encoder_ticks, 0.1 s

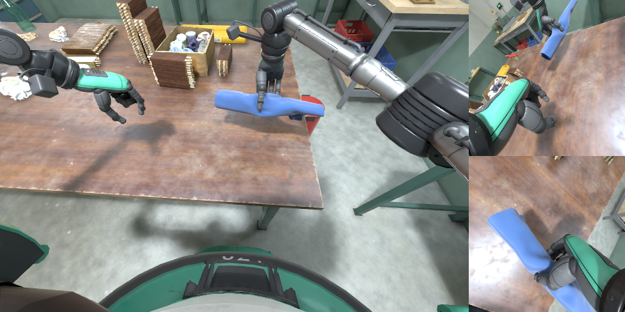R joints 80 14 -70 61 68 -96 44, 552 -48 153, -57 1 -82, 82 -2 -57, 28, tips 20 18 125, 19 63 127, 4 58 127, -13 55 122, -28 52 109. L joints 30 84 -25 114 99 -58 -23, 445 303 193, -1 0 -100, -70 72 0, 20, tips 15 -22 124, 16 -72 125, 6 -43 74, -10 -41 66, -21 -39 60. Torso joints 284. Base. Head 4 52. Camera 111 5 526, 55 4 -84, 6 -100 -1
2963,2207,1254,2740,2819,959,2551,28,20,18,125,19,63,127,4,58,127,-13,55,122,-28,52,109,2390,3002,1763,3346,3175,1385,1788,20,15,-22,124,16,-72,125,6,-43,74,-10,-41,66,-21,-39,60,284,0,0,2048,2090,2637

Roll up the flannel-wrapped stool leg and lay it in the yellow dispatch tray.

2964,2205,1255,2736,2819,960,2549,14,18,53,115,20,41,119,5,46,121,-12,51,120,-28,52,109,2391,3000,1763,3344,3174,1384,1787,20,15,-22,124,15,-71,125,6,-44,74,-10,-41,66,-21,-39,59,284,1,9,2055,2089,2637
